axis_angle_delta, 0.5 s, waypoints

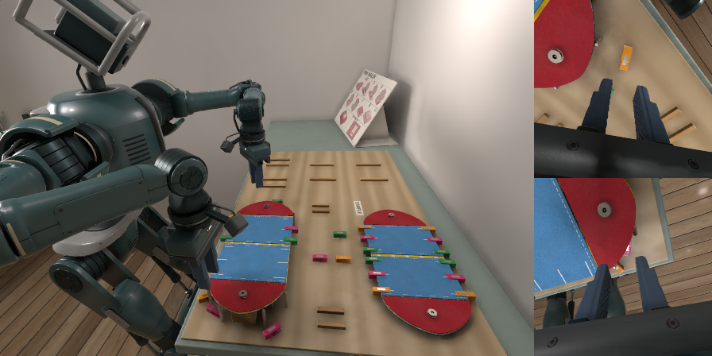R 362 -302 103, 3 2 -100, -10 -100 -3, 28. L 385 78 92, 0 0 -100, -56 83 -1, 25. Base. Camera 547 -679 494, -15 88 -45, 99 14 -7

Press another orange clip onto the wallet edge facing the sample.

right position: 1.5 1.9 0.4; rotation: 0.39 -0.18 -0.90 45.7; gripper: 9.5
left position: 0.0 0.0 -7.1; rotation: 0.20 0.22 -0.95 0.5; gripper: 2.5
base: 0.0 0.0 0.0
